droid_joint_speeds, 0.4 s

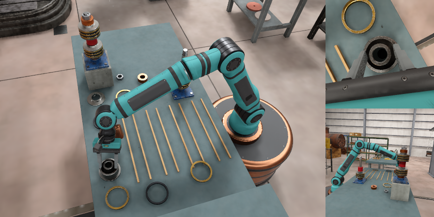R joints -7 26 85 32 60 100, 924 204 65, 15 48 -86, 95 -31 0, 56. Camera 890 746 1111, -22 -58 -79, -95 30 4

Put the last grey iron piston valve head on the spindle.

[0.01, -0.03, -0.04, -0.02, 0.05, 0.03, 0.76]
